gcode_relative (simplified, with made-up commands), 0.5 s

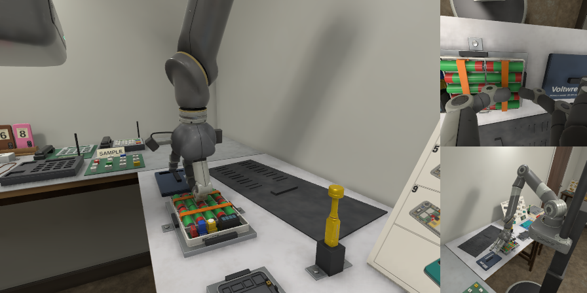R 380 73 33, 2 12 -99, 13 98 12, 13, tips 0 -17 152, 30 124 157, 0 19 160, -30 123 158. Camera 184 -407 270, 47 85 -24, 87 -49 -3

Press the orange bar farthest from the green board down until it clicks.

G91 G1 X0.8 Y8.6 Z28.2 A-0.8 B-0.1 C7.4 S24.7
M100 (thumb) 0.0 -4.0 4.5
